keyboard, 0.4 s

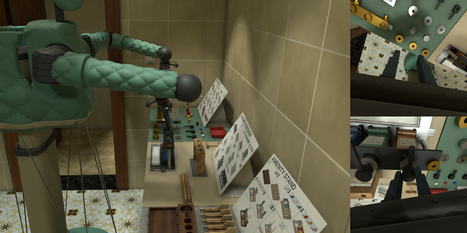R -34 648 1635, 23 97 9, -34 0 94, 25. L -61 524 1954, 0 100 0, 32 0 -95, 35. Base. Camera 835, 0 35 94, 100 -1 0

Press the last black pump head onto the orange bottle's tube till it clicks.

R> f2 s1 z12
